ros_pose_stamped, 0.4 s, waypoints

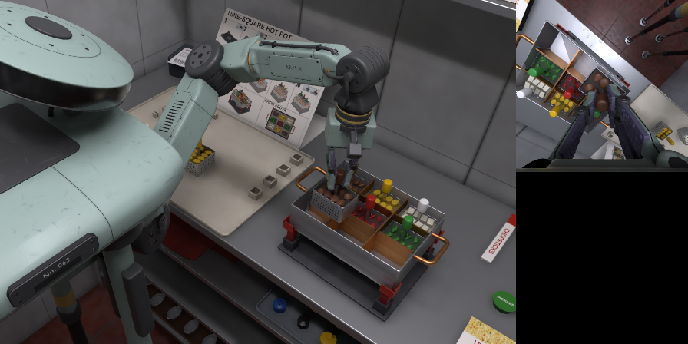R 533 -271 272, -1 1 -100, -61 79 1, 18. Base. Camera -165 -602 945, 59 45 -66, 64 -77 4
pose: {position: {x: 0.5334, y: -0.2714, z: 0.2718}, orientation: {x: 0.322, y: -0.947, z: -0.007, w: 0.002}}
gripper: {position: 0.0180}
base: {forward: 0.0000, left: 0.0000, turn_left: 0.000}

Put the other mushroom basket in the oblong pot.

pose: {position: {x: 0.5294, y: -0.4081, z: 0.2605}, orientation: {x: 0.322, y: -0.947, z: -0.002, w: 0.000}}
gripper: {position: 0.0110}
base: {forward: -0.0001, left: -0.0001, turn_left: 0.000}
